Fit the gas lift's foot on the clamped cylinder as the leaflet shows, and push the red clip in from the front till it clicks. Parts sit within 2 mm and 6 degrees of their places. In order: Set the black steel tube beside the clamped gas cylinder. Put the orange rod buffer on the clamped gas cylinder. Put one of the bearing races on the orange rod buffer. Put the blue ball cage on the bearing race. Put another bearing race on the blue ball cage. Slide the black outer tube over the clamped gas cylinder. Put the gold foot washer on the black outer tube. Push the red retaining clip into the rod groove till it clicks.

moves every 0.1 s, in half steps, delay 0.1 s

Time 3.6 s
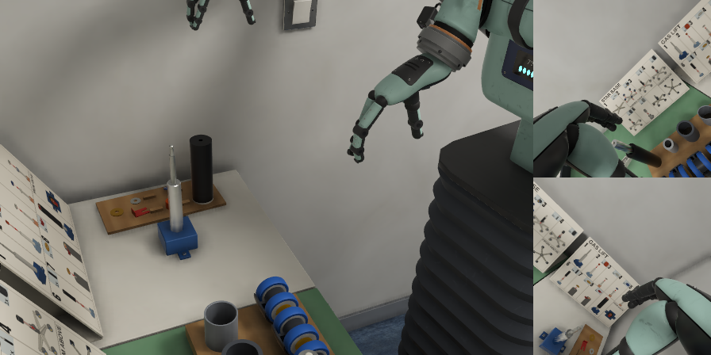C534 R483593509500600500403500474080t513490603i518589604m503590605e543563577 L540599417500600500587500550081t513510603i518411604m503411605e599552364

R503488505500502500500
hold
hold
hold
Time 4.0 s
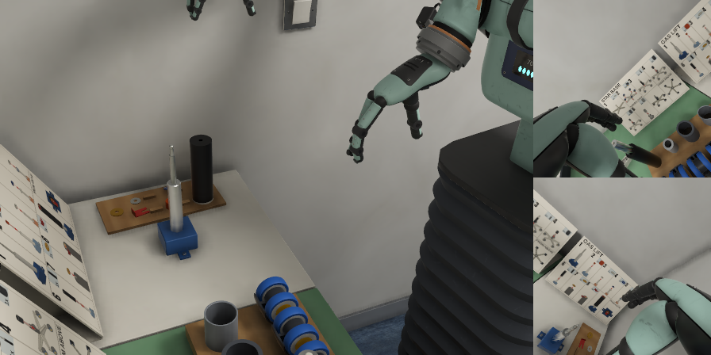C534 R483591510500600500403500476080t513490603i518589604m503590605e545560578 L539599417500600500587500550081t513510603i518411604m503411605e598552364

hold
R504496499
R506494499
R506492497
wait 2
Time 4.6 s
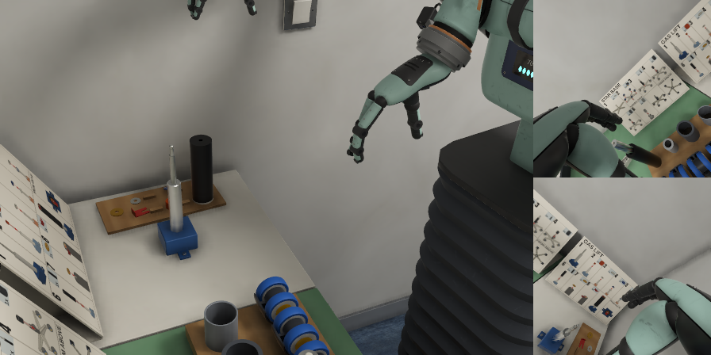C534 R483590510500600500403500476080t513490603i518589604m503590605e545560578 L539599417500600500587500550081t513510603i518411604m503411605e599552364

R504498501
R504500501 L504500499
R504508499e500510500 L504508499e504498503
R504518499e500520498 L504520499e505500505
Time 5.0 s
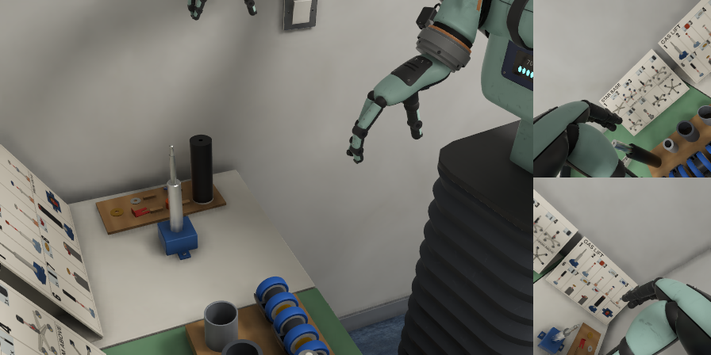C534 R483591510500600500403500476080t513490603i518589604m503590605e545560578 L539599417500600500587500550081t513510603i518411604m503411605e599552364

R504530501e500532500 L502528498e503510505
R502534500e500532500 L502534498e501516504
R502540498e502530500 L502540500e499520504
R504540499e502532498 L502542500e499526504
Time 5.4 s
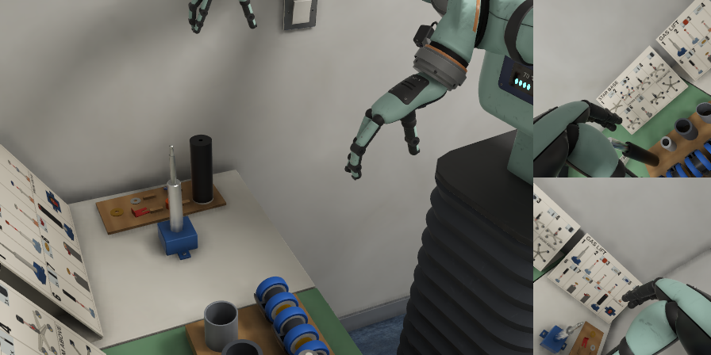C534 R483598510500600500403500476080t513490603i518589604m503590605e545565578 L539606417500600500587500550081t513510603i518411604m503411605e599553365

R504538499e502536498 L504538499e500530502
R504540499e500538498 L504540499e498532502
R502538498e500534498 L502538498e496532501
R502532500e500530498 L502534498e498528502
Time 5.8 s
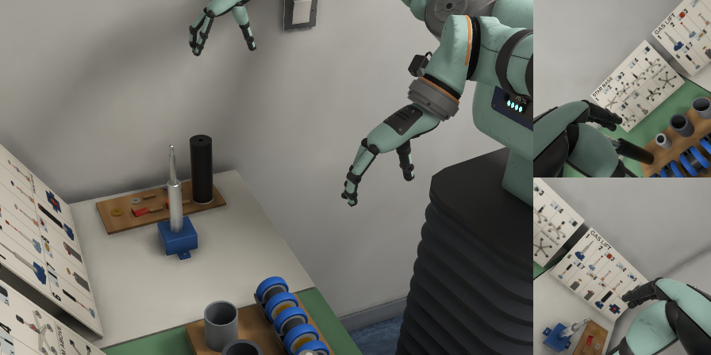C534 R483608509500600500403500476080t513490603i518589604m503590605e546573578 L539616417500600500587500550081t513510603i518411604m503411605e599560365

R504534501e502528498 L504536499e496530501
R504532501e503526496 L504532501e496528499
R502534498e501526496 L502534500e496530499
R504536499e503524494 L502536498500500498500e496532499
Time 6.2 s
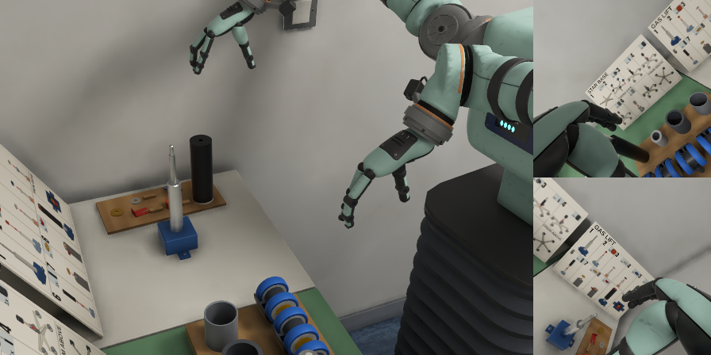C534 R483617510500600500403500476080t513490603i518589604m503590605e547578577 L539625417500600500587500550081t513510603i518411604m503411605e598566365

R504536499e505524495 L502536498e496532499
R502538500e507522493 L504538499e494534499
R502538500e507518491 L504538499e494534499
R504536499e507516491 L502538500e492534499
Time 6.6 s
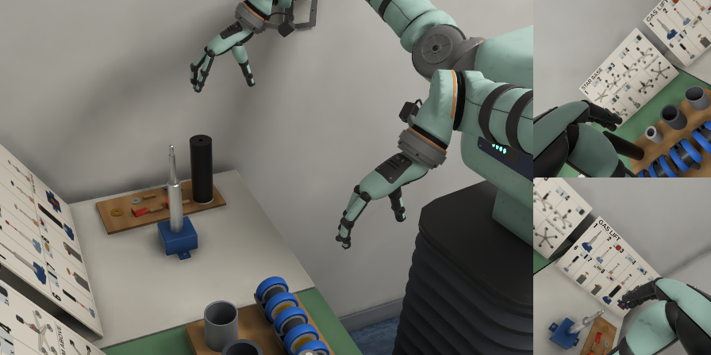C534 R483626509500600500403500476080t513490603i518589604m503590605e549583576 L539634417501600500587499550081t513510603i518411604m503411605e597574365

R504536499500500500500e508514489 L504538501e492532499
R504538501e510512487 L504538499e492530499
R504534501e510512487 L502536498e494530499
R504532499e510514485 L502534498e494528499
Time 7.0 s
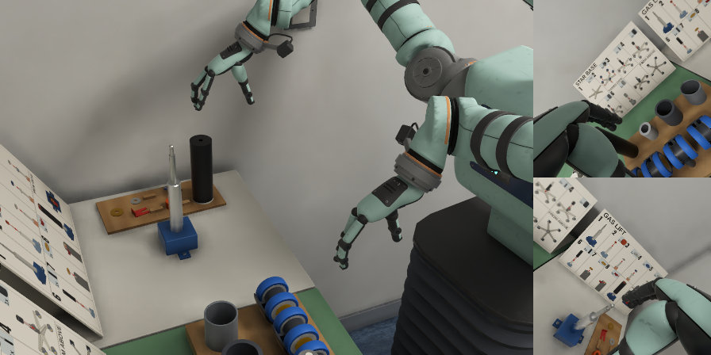C534 R483635509500600500403501476080t513490603i518589604m503590605e551586574 L539643417501600500587499550081t513510603i518411604m503411605e596581365

R504536499e510514483 L504536501e492530499
R504536501e510514483 L504536501e492530499
R504530501e512514484 L504530501e496524501
R504520501e515516482 L504522501500500502500e500520502
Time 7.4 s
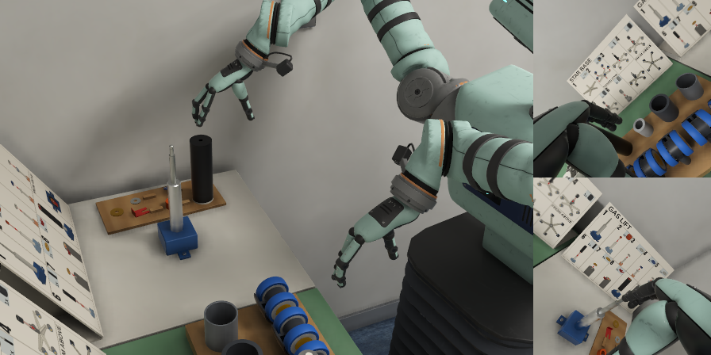C534 R483644509501600500403501476080t513490603i518589604m503590605e555588571 L539652417501600500587499550081t513510603i518411604m503411605e594587365

R506510501e514512486 L504512501e502510502
R506500501e507502493 L504500501e503498505
hold
hold
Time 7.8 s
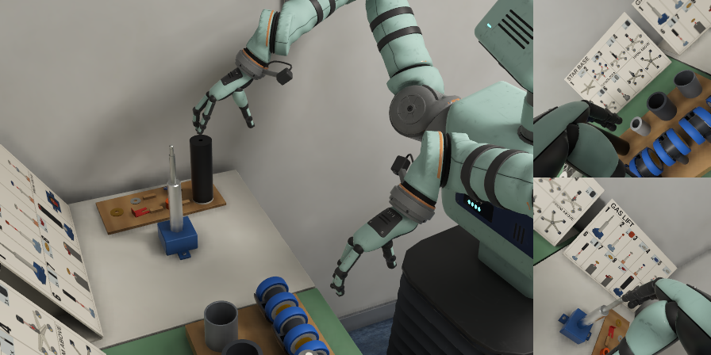C534 R483647509500600500403500476080t513490603i518589604m503590605e558590567 L539655417500600500587500550081t513510603i518411604m503411605e595588366

L504502499
hold
R500500502t500502501i500498501m500497500
R493510519500498502500t500508501i500492501m500492500
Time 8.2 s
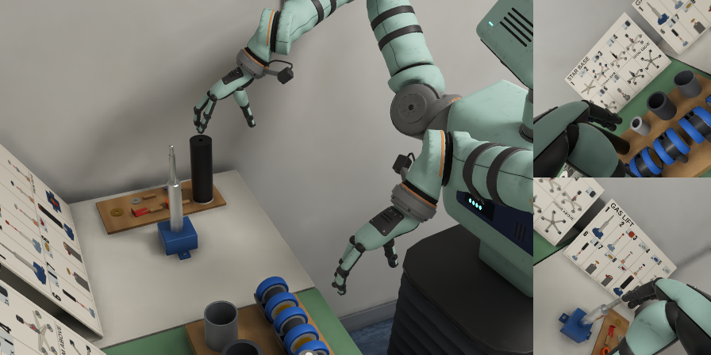C534 R483647510500600500403500476080t513490603i518589604m503590605e558590568 L540655417500600500587500550081t513510603i518411604m503411605e595588366

R486522541500494502500i500491501m500498500
R477534561500492500500t500511502i500493501m500495500
R469544576500490500500t500501500i500500499m500498500 L502498500
R466548582502490500500t500503500i500497500m500495500
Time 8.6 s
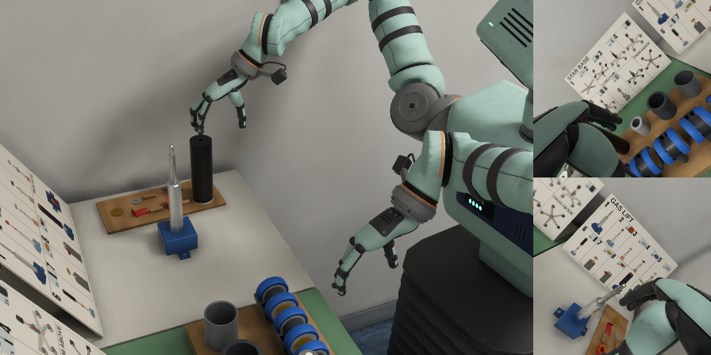C534 R480652518500600499404500472072t513498605i518580606m503585605e559592570 L540655417500600500587500550081t513510603i518411604m503411605e595588366

R467546580502490500500m500495500
R469544578502490502500t500507501i500494501m500497500
R472542573502492502500t501522499i500485500m500492500
R478532558502494500500t500503500i500498500m500498500
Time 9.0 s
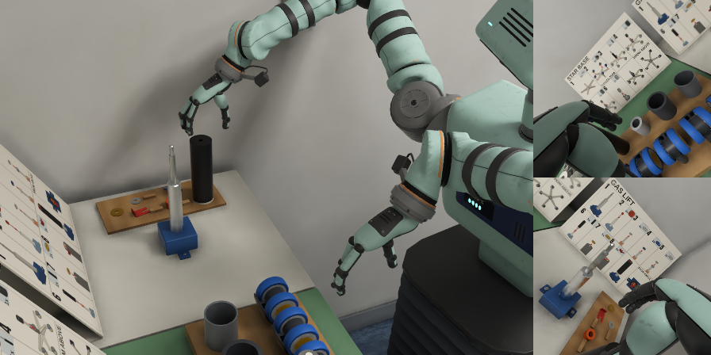C534 R471663536500600499407500465064t513502605i518577606m504579605e558598574 L539655417500600500587500550081t513510603i518411604m503411605e595588366

R484522540502494500500t500511499i500494500m500494500
R493510521t499488499i500509499m500502500
hold
hold
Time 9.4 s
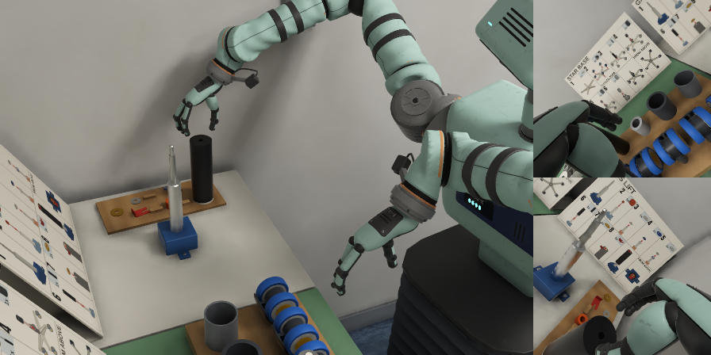C534 R467669546500600500408500461048t513512605i518571606m504574605e555602575 L539655417500600500587500550081t513510603i518411604m503411605e595588366

Ri500503500
R504500499
R504520499
R506540499
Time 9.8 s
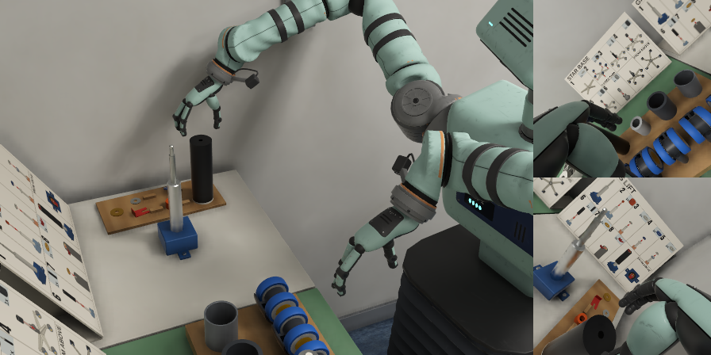C534 R467669545500600500408500461063t512502604i518578605m504577605e555602575 L540655417500600500587500550081t513510603i518411604m503411605e595588366

R506550499
R504550499
R502538498
R502526498
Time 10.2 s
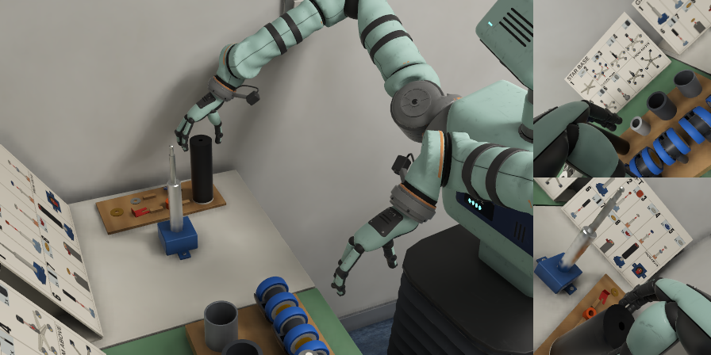C534 R468680545500600500408500461063t512501604i518578605m504577605e552604575 L539655417500600500587500550081t513510603i518411604m503411605e595588366

R504512499
hold
hold
hold
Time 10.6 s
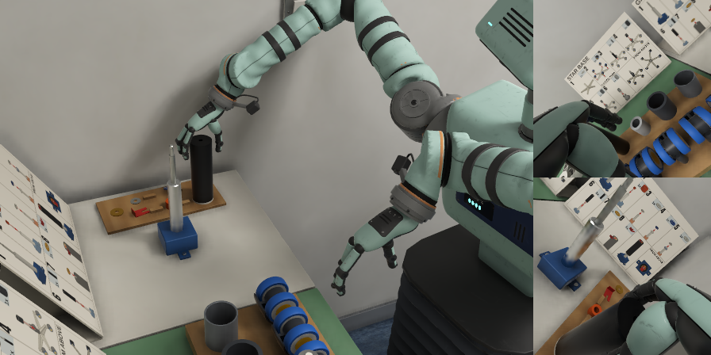C534 R468684545500600500408500461063t512501604i518578605m504577605e550605575 L539655417500600500587500550081t513510603i518411604m503411605e595588366

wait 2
R500498500
hold
R500496500
hold
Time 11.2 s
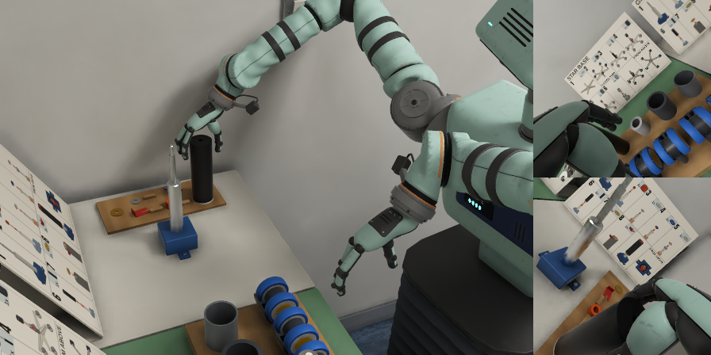C534 R467684545500600500408500461063t512501604i518578605m504577605e550605575 L539655417500600500587500550081t513510603i518411604m503411605e595588366

hold
Rt500504500i500497500m500497500
Rt500506500i500495500m500495500
Rt500506500i500495500m500495500
Rt500506500i500495500m500495500
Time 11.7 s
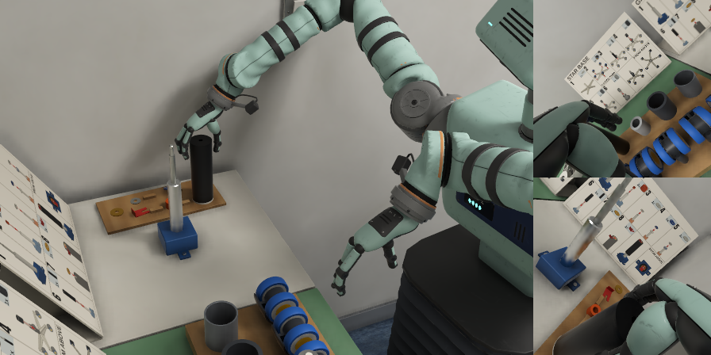C534 R467684545500600500408500461056t512505604i518574605m504574605e550605575 L539655417500600500587500550081t513510603i518411604m503411605e595588366

Rt500505500i500495500m500495500
Rt500505500i500495500m500495500
Rt500500501i500495500m500495500
Rt500499500i500495500m500495500
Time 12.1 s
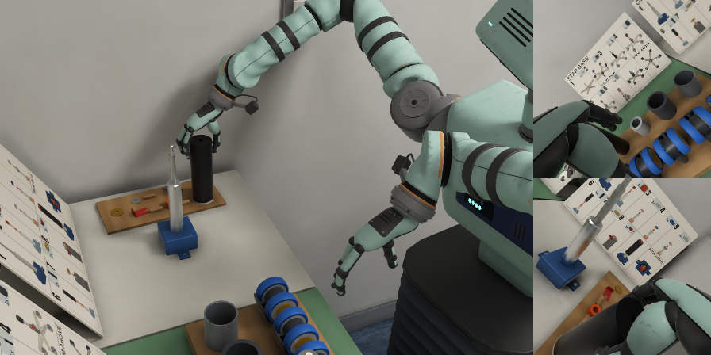C534 R467684545500600500408500461046t512509604i518569605m504568605e550605575 L539655417500600500587500550081t513510603i518411604m503411605e595588366

Rt501510499i500495499m500497499
Rt502522497i500490499m500496499
Rt502530493i499485497m500493498
Ri499484497m500492498
Rt502528493i499481497m500489498
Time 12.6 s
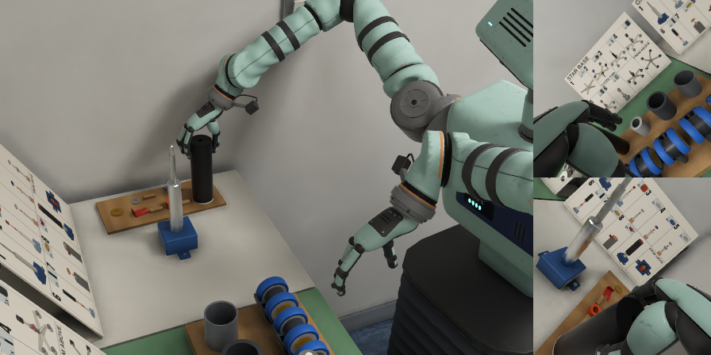C534 R467684546500600500408500461042t513512604i518567605m503567605e550605575 L539655417500600500587500550081t513510603i518411604m503411605e595588366

hold
Ri499481496
R504492499
R504476499
R505458497
R513458476
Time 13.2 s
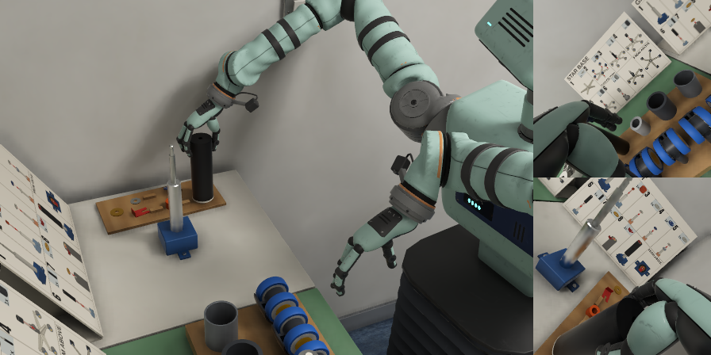C534 R467681545500600500408500461042t513512605i518567605m503567606e551604575 L539655417500600500587500550081t513510603i518411604m503411605e595588366

R525470451
R531482440
R531494434
R532502432
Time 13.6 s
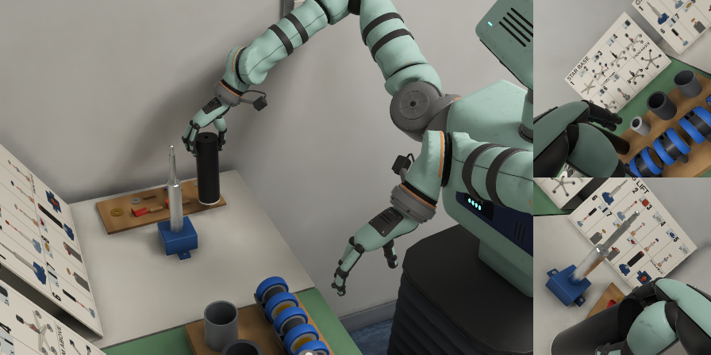C534 R472677535500600500408500461042t513512605i518567605m503567606e553601574 L540655417500600500587500550081t513510603i518411604m503411605e595588366

R532504432
R534502432e484512500
R534502432
R528510443
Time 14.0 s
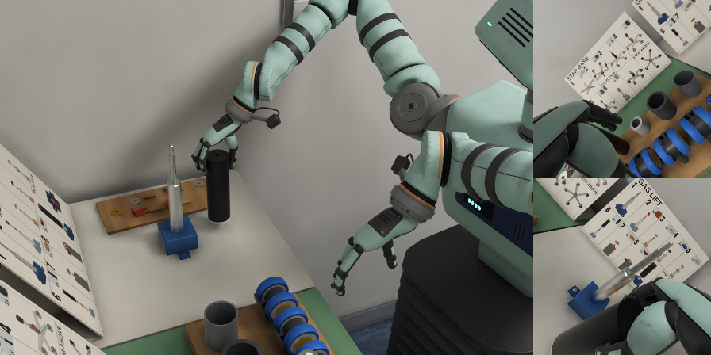C534 R479679520500600501408500461042t513512605i518567605m503567606e551600572 L539655417500600500587500550081t513510603i518411604m503411605e595588366

R522520457
R514524474498500500500
R508522489t501528492m501490497
R506510497
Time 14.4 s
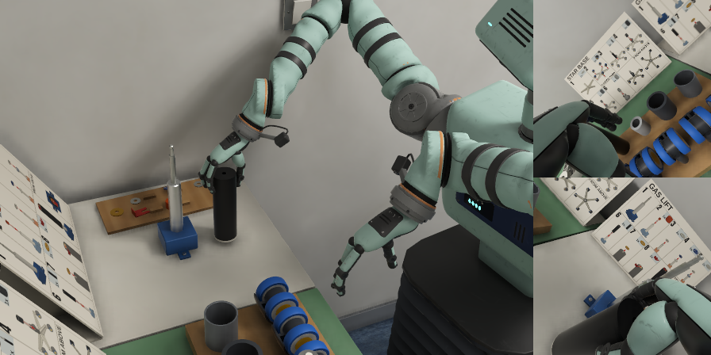C534 R482684512500600500408500461042t513512605i518567605m503567606e546605573 L539655417500600500587500550081t513510603i518411604m503411605e595588366

hold
R504494499
hold
R502496498t501522496i500486498m501492498
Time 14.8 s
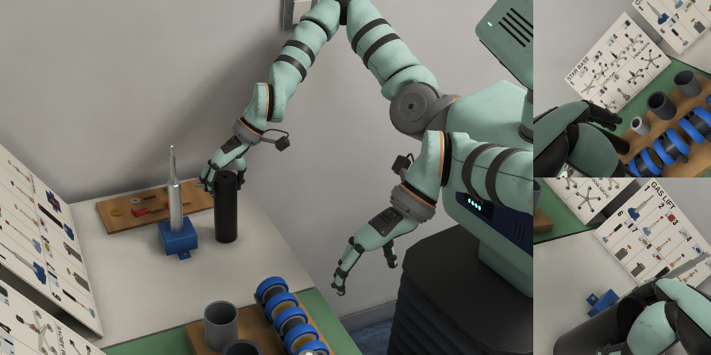C534 R483685512500600500408500461042t512512604i518567605m503567605e545606573 L539655417500600500587500550081t513510603i518411604m503411605e595588366

Rt500507500i500495500m500497500
Rt500499500i500501500m500501500
R504496501t500499500
Rt500499500i500502500m500502500
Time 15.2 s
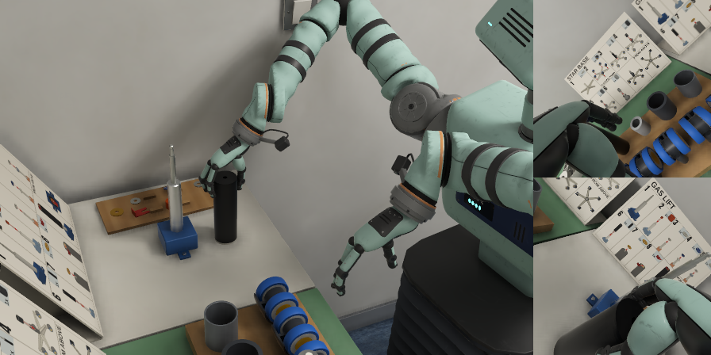C534 R483685512500600500408500461045t512510605i518568605m503568606e545606573 L539655417500600500587500550081t513510603i518411604m503411605e595588366

Rt500499500i500502500m500502500
Rt500494500i499506500m500506500
Rt501491500i500510500m500510500
Ri500508500m501507500
Rt501496500i500503500
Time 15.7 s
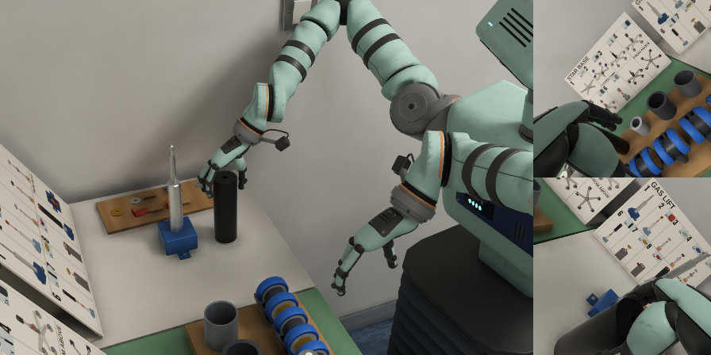C534 R483686512500600500408500461060t512503605i518576606m503576606e545606573 L539655417500600500587500550081t513510603i518411604m503411605e595588366

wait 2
R502494498
R502480498
R504464501
R504452501
